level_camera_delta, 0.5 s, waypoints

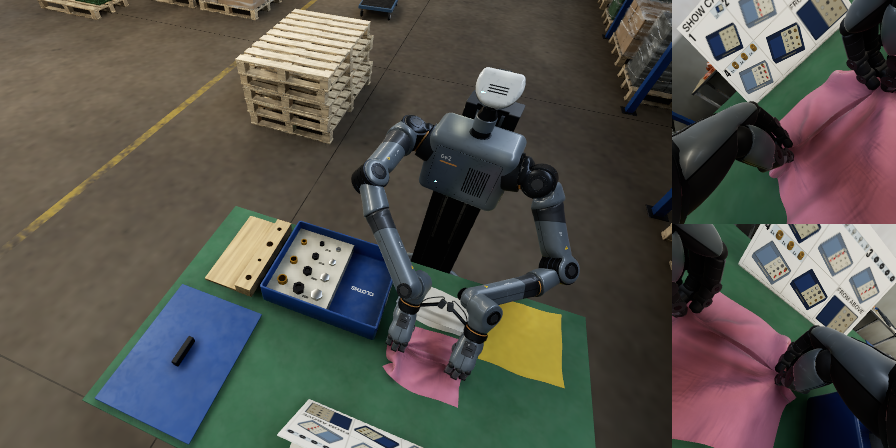R 236 1107 464, 0 100 2, -43 2 -90, 0, tips 17 43 124, 25 58 124, 6 53 126, -13 49 121. L 383 1108 392, -1 100 0, 44 0 90, 0, tips 17 -41 124, 25 -58 124, 6 -53 126, -13 -50 121. Base. Camera 1985, 2 76 65, 100 -3 0

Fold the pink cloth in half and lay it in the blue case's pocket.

R499481502500500500501t501512496i499496499m500494497r500500500 L502481500501500499500t501488496i499503499m500506498r500500500 B500500500
